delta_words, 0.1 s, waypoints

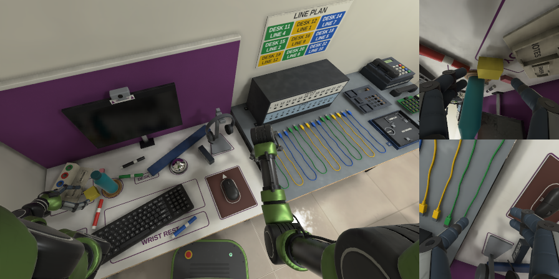R 237 804 449, 1 100 0, -59 1 -81, 72, tips 0 -45 145, 12 44 147, -12 44 147. L -588 883 265, 48 76 43, -66 0 75, 77, tips 0 48 145, 12 -47 146, -12 -47 146. Base. Head 0 57. Camera 1689, 0 84 54, 100 0 0

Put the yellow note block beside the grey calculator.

R right 1 open 1t500499500i500500500m500500500 L right 6 down 9 away 5 tipleft 1 close 8t500494500i500505500m500505500 B500500500 E505498
